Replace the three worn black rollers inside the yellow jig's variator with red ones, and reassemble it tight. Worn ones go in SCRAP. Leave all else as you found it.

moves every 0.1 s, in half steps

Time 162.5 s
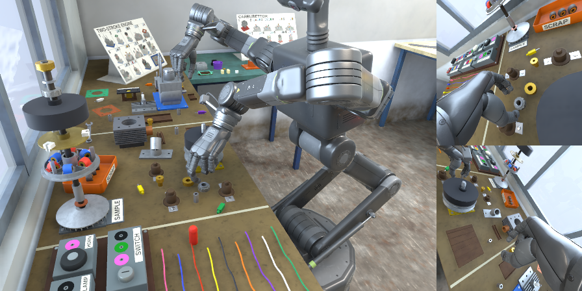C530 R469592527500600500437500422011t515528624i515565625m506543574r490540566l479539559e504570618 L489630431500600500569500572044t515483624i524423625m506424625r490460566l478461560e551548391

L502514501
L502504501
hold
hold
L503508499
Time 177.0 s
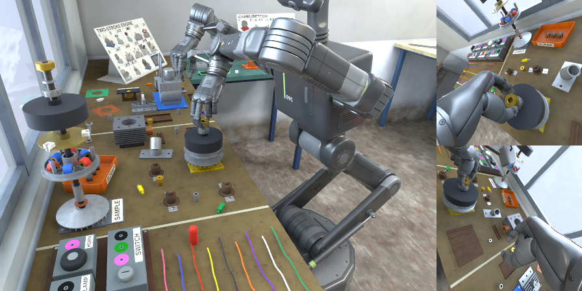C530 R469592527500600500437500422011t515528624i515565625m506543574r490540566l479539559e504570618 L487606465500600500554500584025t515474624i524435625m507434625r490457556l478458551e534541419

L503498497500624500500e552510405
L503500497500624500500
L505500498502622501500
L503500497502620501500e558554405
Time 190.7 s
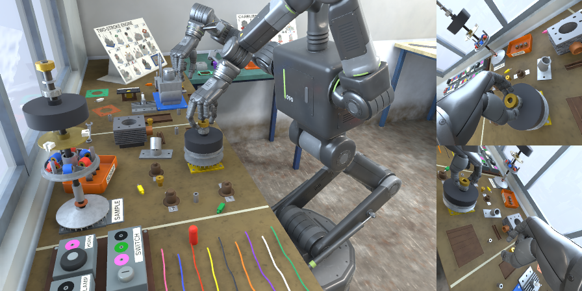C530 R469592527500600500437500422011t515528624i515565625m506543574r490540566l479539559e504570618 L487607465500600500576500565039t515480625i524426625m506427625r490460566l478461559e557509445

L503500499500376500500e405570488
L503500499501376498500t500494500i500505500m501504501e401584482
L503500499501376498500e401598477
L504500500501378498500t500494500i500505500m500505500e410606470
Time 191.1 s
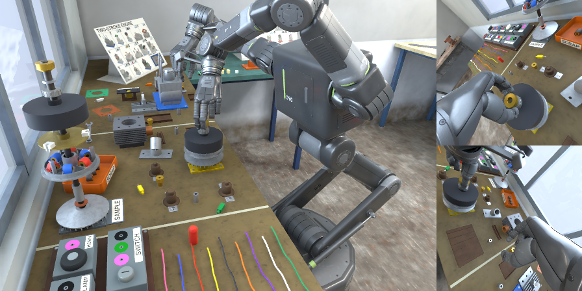C530 R469592527500600500437500422011t515528624i515565625m506543574r490540566l479539559e503570617 L487607465499600500503500600032t515476625i524430625m507429626r490460566l478461559e539524441

L504502500501376498500t500495500i500505500m500506500e420612468
L503502497501396498500t500498500i500505500m500506500
L503500497501440498500t501497499i499501499m500501499
Lt502491498i499502499m500502498r500500499l500500499
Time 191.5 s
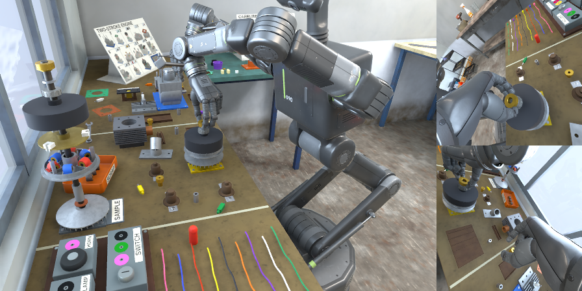C530 R469592527500600500437500422011t515528624i515565625m506543574r490540566l479539559e504570618 L487607465500600499441501581027t514475625i524433626m507433626r490460566l478461559e529539438

Lt502484496i499504499m499504498r500500497l501500497
Lt502484496i499506499m499506498
L503500499502506501500t501485496i499507498r500500497l501499497
L503500497502542501500i499508498m500506498r500500497l501499498e499510476
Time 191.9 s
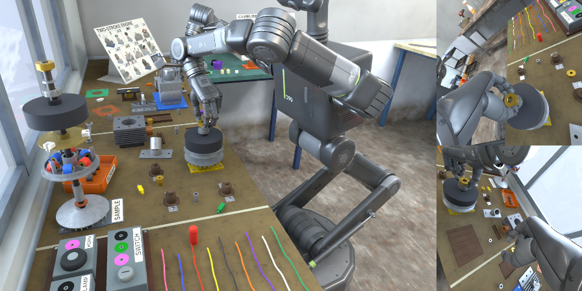C530 R469592527500600500437500422011t515528624i515565625m506543574r490540566l479539559e504570618 L487607465500600500441500581025t515473624i524433625m506433625r490460563l479461556e529539438

L505500498500586500500l500500498e494532447
L503500499500614500500r500500497l500500498e501532433
L503500499500622500500e518502438
L501500498502624501500t499485496r500499497l500499498e538470442
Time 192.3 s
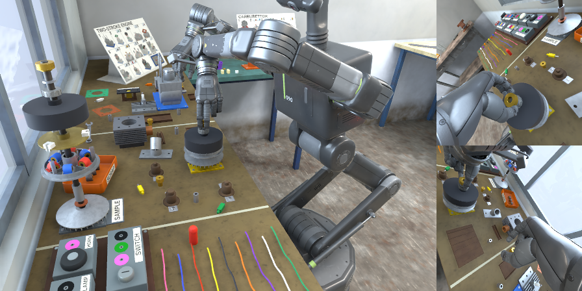C530 R469592527500600500437500422011t515528624i515565625m506543574r490540566l479539559e503570617 L487607465501600500503500600025t515473624i524433625m506433625r490460559l479460554e530543426

L503498499500624500500
L503500499500624500500
L503500499500622500500i499506498r499499498l500499498
L503500499502624501500
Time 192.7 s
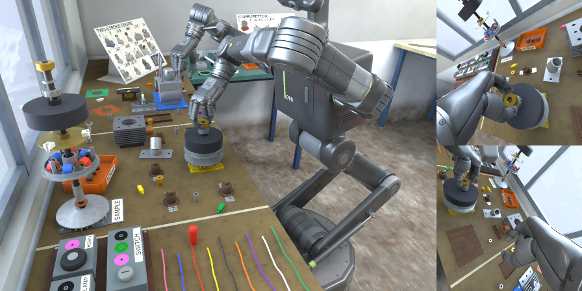C530 R469592527500600500437500422011t515528624i515565625m506543574r490540566l479539559e504570618 L487607465501600500576500565025t514473624i524433625m506433625r490459557l479459552e538540411

L503500499502624501500
L501500498502618501500i499506499r500498499
L501500498502614501500e551554422
L501500498502608501500
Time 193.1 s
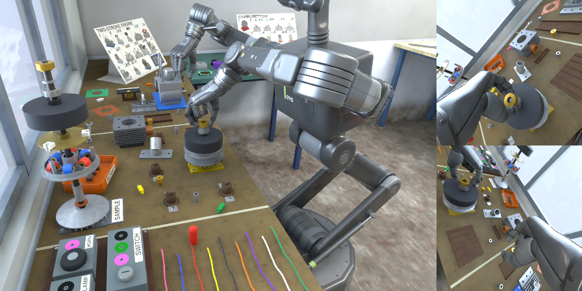C530 R469592527500600500437500422011t515528624i515565625m506543574r490540566l479539559e504570618 L487607465501600499599499489025t514473624i524433625m506433625r490457556l478458551e549550392

L501500498502602501500
L501500498502596501500
L500500500502596501500
L500500500503596499500
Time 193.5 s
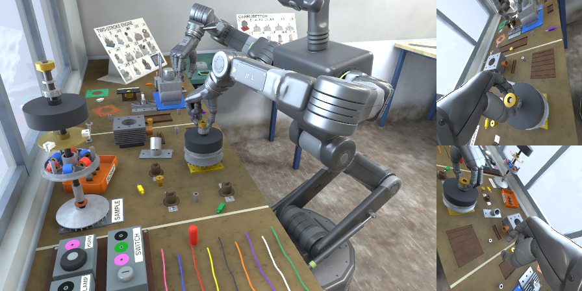C530 R469592527500600500437500422011t515528624i515565625m506543574r490540566l479539559e504570618 L487607465500600499571500430025t514473624i524433625m506433625r490457555l478458551e552561386

L500500500501600498500
L500500500501608498500
L500500500501614498500
L502500501501620498500
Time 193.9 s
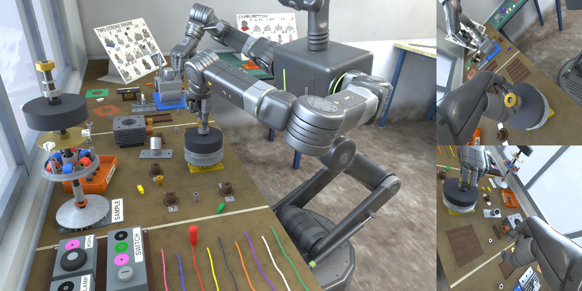C530 R469592527500600500437500422011t515528624i515565625m506543574r490540566l479539559e504570618 L487607465499600499508499400025t515473624i524433625m506433625r490457555l478458551e543573390

L502500501501624498500e423518582
L502500501501624498500
L504500502499626497500e433480600
L504500502499626497500e446448601
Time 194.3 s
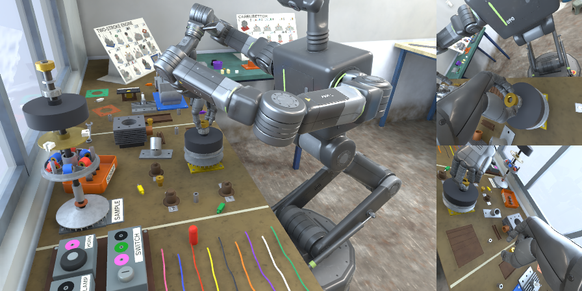C530 R469592527500600500437500422011t515528624i515565625m506543574r490540566l479539559e504570618 L487607465499600500432499427025t515473624i524433625m506433625r490457555l478458551e529574407

L504498502499624497500e459420602
L504498502499622497500e475396605
L504498502498620499500e492384605
L504498502498620499500e502402597
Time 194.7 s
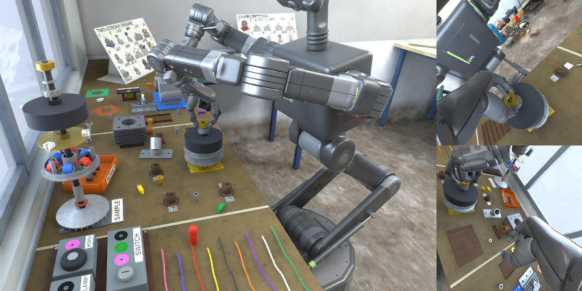C530 R469592527500600500437500422011t515528624i515565625m506543574r490540566l479539559e504570618 L487607465499600500400499500025t515473624i524433625m506433625r490457555l478458551e524555425

L504498500498606499500t499491498i499504499m500503499e507432570
L504498500499562497500t500499500i500501500m500501500
L503496499t500501500i500499500m500499500
L503496499500504500500t500501500i500498500m500498500
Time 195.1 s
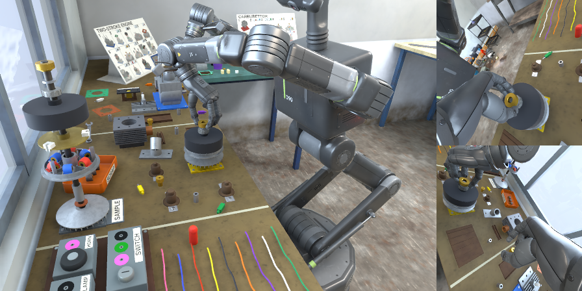C530 R469592527500600500437500422011t515528624i515565625m506543574r490540566l479539559e504570617 L487607465500600500412500547027t515475625i524432625m506433625r490457555l478458551e525547434

Lt500501500i500498500m500498500
Lt500502500i500497500m500497500
Lt500506500i500496500m500495500r500502502l500501502
Lt500505500m500496500r500501504l500501503
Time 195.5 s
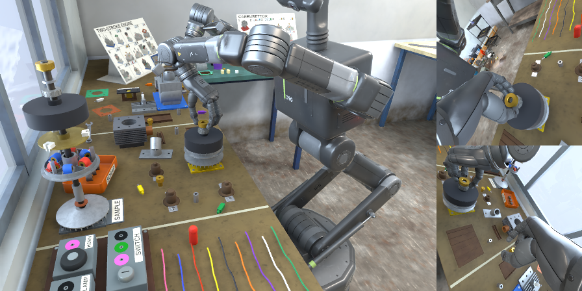C530 R469592527500600500437500422011t515528624i515565625m506543574r490540566l479539559e504570618 L487607465500600500412500547034t515477625i524428625m506429625r490457556l478459551e526547434

Lr500502507l501502506
Lt500501500l500500504
L503498499500476500500r500501503l500500502
L504498502500432500500r500500502l500500502e493530475
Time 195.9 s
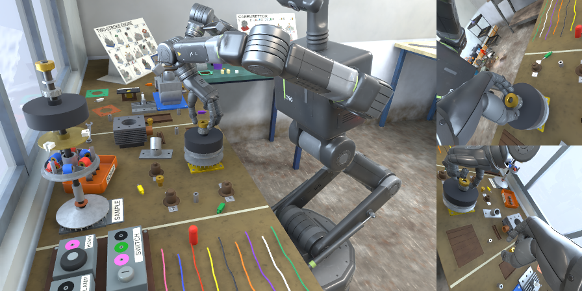C530 R469592527500600500437500422011t515528624i515565625m506543574r490540566l479539559e504570618 L487607465500600500410500543039t515480625i524427625m506426625r490459563l478460556e525547434

L503500499500394500500r500500502e495558441
L503500497500378500500r500500502e500568419
L502498494500376500500r500500502l500500501
L503496497500374500500
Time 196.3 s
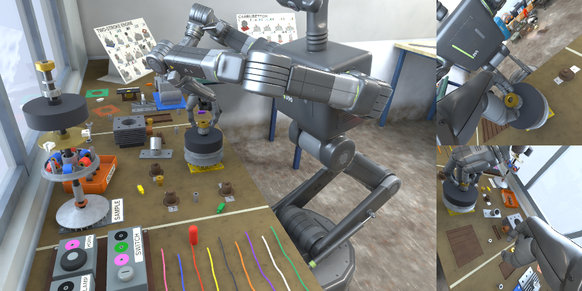C530 R469592527500600500437500422011t515528624i515565625m506543574r490540566l479539559e504570617 L487607465500600500405500469039t515481625i524427625m506426625r490459565l478460558e526557420

L504498500500376500500l501500501e547520400
L504498502502376501500e555524397
L503498499502376501500
L503498499502376501500l500501501e578480414
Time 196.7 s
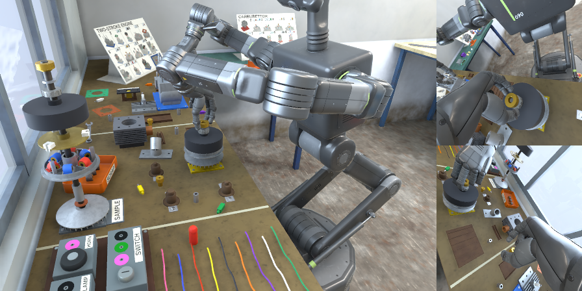C530 R469592527500600500437500422011t515528624i515565625m506543574r490540566l479539559e504570618 L487607465500600499459499409039t515481625i524427625m506426625r490459566l479460559e536560401

L504498500502376501500
L504498500499376502500e581424458
L504498500499384502500
L504496502501394503500e563382520
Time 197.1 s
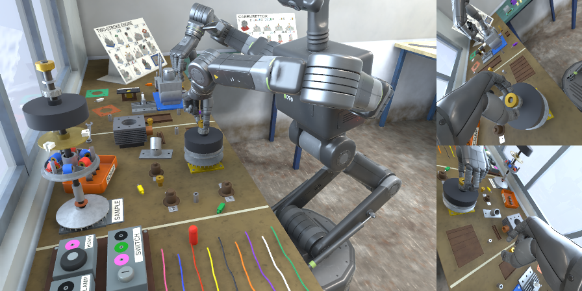C530 R469592527500600500437500422011t515528624i515565625m506543574r490540566l479539559e504569618 L487607465501600499539499408039t515481625i524427625m506426625r490459566l479461560e551547391

L504500502501402503500
L502498501499406502500e544344610
L504496502500408500500
L504496500500412500500e538354716
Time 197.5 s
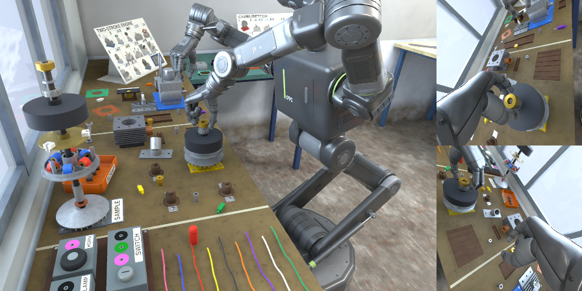C530 R469592527500600500437500422011t515528624i515565625m506543574r490540566l479539559e504570618 L487607465501600500587499450039t515481625i524427625m506426625r490459566l479461560e560519410

L503498497500424500500
L500496496499434502500e522448657
L502498496502440501500e508482582
L502498496502442501500e499496539
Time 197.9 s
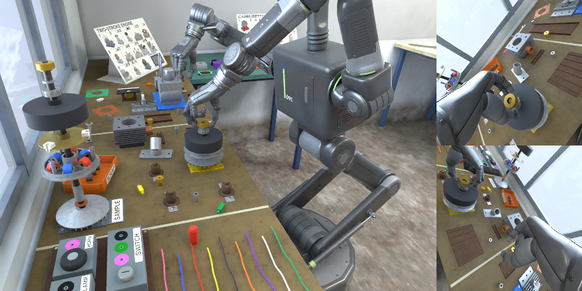C530 R469592527500600500437500422011t515528624i515565625m506543574r490540566l479539559e504570617 L487607465501600500600499495039t515481625i524427625m506426625r490459566l479461560e565506441

L502498496502424501500e486504527
L500498500499398502500e465514522
L501498503499382502500e441530510
L501498503500376500500e422546499
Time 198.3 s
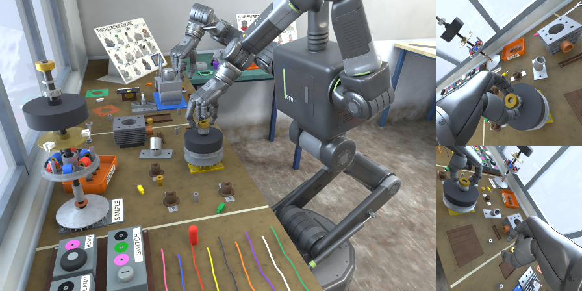C530 R469592527500600500437500422011t515528624i515565625m506543574r490540566l479539559e504570618 L487607465500600500584501554039t515481625i524427625m506426625r490459566l479461560e560508445

L502500501501374498500e409562489
L503500499501374498500t500497500i500502500m500501500e402576484
L504500500501376498500t500494500i500505500m500505500e401590477
L504502500501376498500e405602472
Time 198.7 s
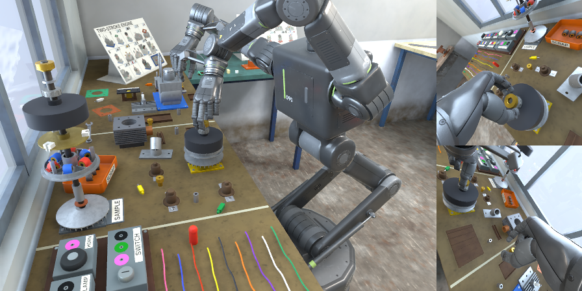C530 R469592527500600500437500422011t515528624i515565625m506543574r490540566l479539559e503570617 L487607465499600500516500599035t515478625i524429625m506428625r490459566l479461560e542521442

L504502500501378498500t500495500i500505500m500505500e414610467
L504502500501380498500t500495500i500505500m500505500e431602473
L505500498501412498500t500495500i500501500m501500500
L504500500501456498500t500496499i499502499m500502499e487520505
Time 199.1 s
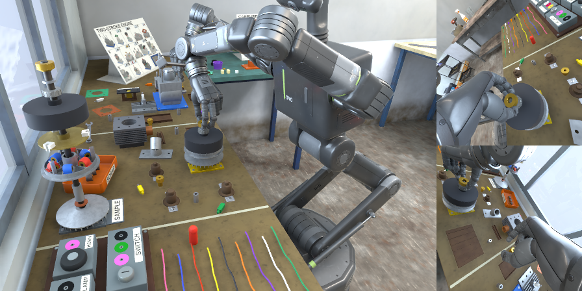C530 R469592527500600500437500422011t515528624i515565625m506543574r490540566l479539559e504570617 L487607465500600499444500583027t515475625i524433626m506432626r490459566l479461560e529539437

Lt501490497i499504499m500504498r500500498l501499498
L504500500502498501500t502485495i499506498m499507497r500500497
Li499507498m500507498l501500497
Li499508498r500500497l500500497
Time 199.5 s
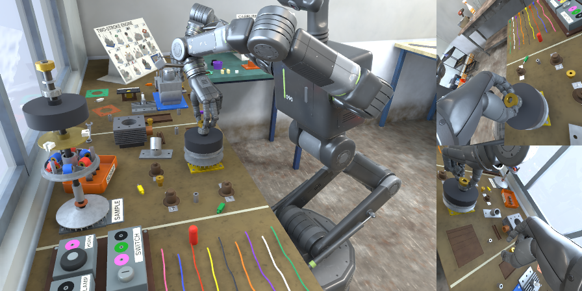C530 R469592527500600500437500422011t515528624i515565625m506543574r490540566l479539559e504570618 L487607465500600499440500580025t516473624i524433625m506432625r490459563l479461558e529538438

L504498500501514498500t500486497i499507499r500500497e499506493
L504500500501556498500r500500497l500500498e495522465
L504500500501596498500r500500497l501499498e492546433
L503500499502620501500e499542421
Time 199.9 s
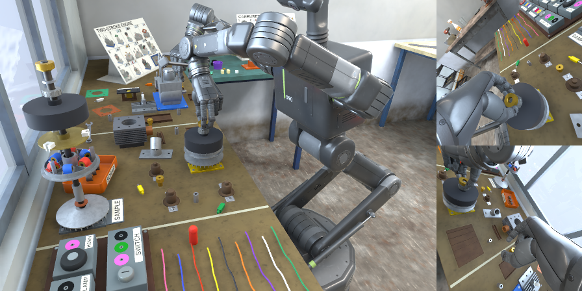C530 R469592527500600500437500422011t515528624i515565625m506543574r490540566l479539559e504570617 L487607465501600500469501595025t516473624i524433625m507433625r490459560l479460554e528542432

L503498499502622501500t500485496r500499497l500499498e523496436
L503498499501624503500e543460445
L503500499500626500500
L503500499500624500500i499506498r499499498l500499498
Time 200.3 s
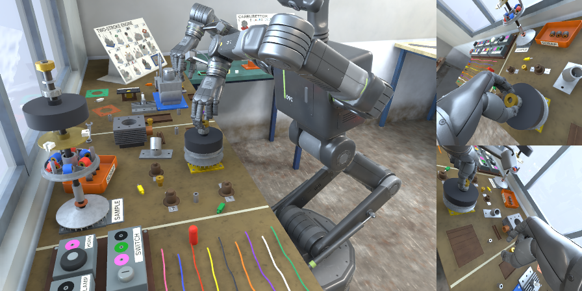C530 R469592527500600499437500422011t515528624i515565625m506543574r490540566l479539559e504569618 L487607465500600500549500587025t515473624i524434625m507433625r490459557l479459552e535539419

L503500499500622500500
L503500499502622501500
L503500499502624501500
L503500497502620501500e557554407
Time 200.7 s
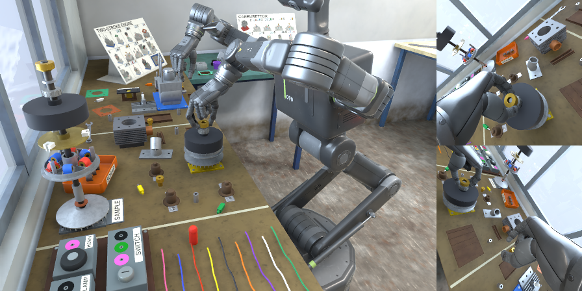C530 R469592527500600500437500422011t515528624i515565625m506543574r490540566l479539559e504570618 L487607465501600500597499522025t515473624i524434625m507433625r490458556l478458551e545546399

L501500498500614500500
L501498498502606501500
L501500498502598501500
L501500498502594501500
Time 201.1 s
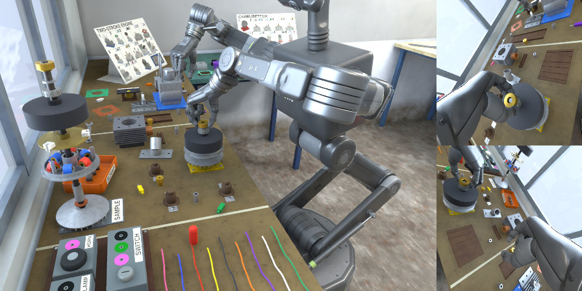C530 R469592527500600500437500422011t515528624i515565625m506543574r490540566l479539559e504570618 L487607465501600499588499452025t515473624i524434625m507433625r490458556l478458551e552556387

L501498498502592501500
L501498498502594501500
L501500498503598499500
L500500500501606498500
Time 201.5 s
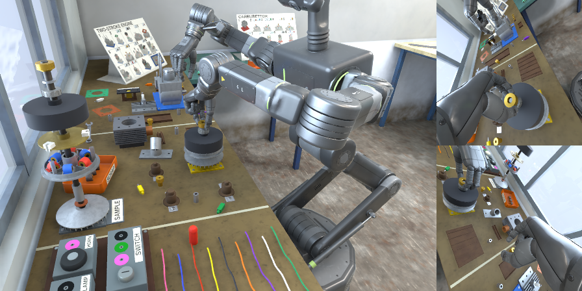C530 R469592527500600500437500422011t515528624i515565625m506543574r490540566l479539559e504570618 L487607465500600499542499409025t515473624i524434625m507433625r490458556l478458551e549568386

L500500500501614498500
L500500500500620500500
L502500501501622498500e425514583
L502500501501624498500
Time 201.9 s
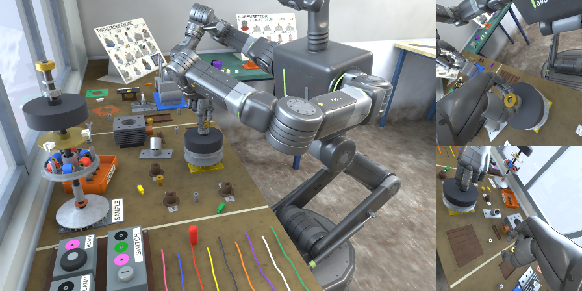C530 R469592527500600500437500422011t515528624i515565625m506543574r490540566l479539559e504570618 L487607465500600500465500406025t516473624i524433625m507433625r490458556l478458551e535575398

L502500501501626498500e436476599
L502500501500626500500e449444598
L504498502498624499500e462418599
L504498502498620499500e478396602
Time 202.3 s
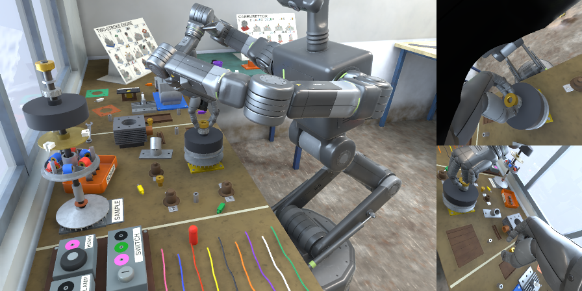C530 R469592527500600500437500422011t515528624i515565625m506543574r490540566l479539559e504570618 L487608465499600501407500463025t516473624i524433625m507433625r490458556l478458551e525566416

L504498502498618499500e493388603
L504498502497622501500e503402595
L504498502498602499500t499492498i500504499m500503499e507440564
L503496499498560499500t500499500i500501500m500501500
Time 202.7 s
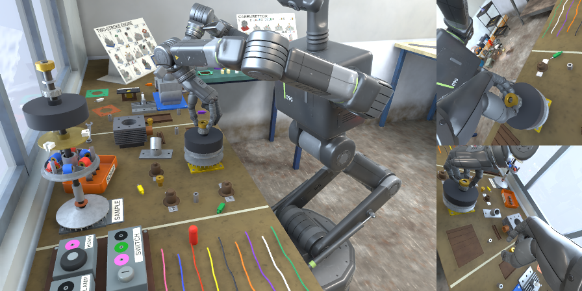C530 R469592527500600500437500422011t515528624i515565625m506543574r490540566l479539559e504570618 L487607465500600500408500539026t516473624i524433625m507433625r490458556l478458551e525548433

L503496499t500501500i500499500m500499500
Lt500501500i500498500m500498500
Lt500502500i500498500m500498500
Lt500502500i500498500m500497500
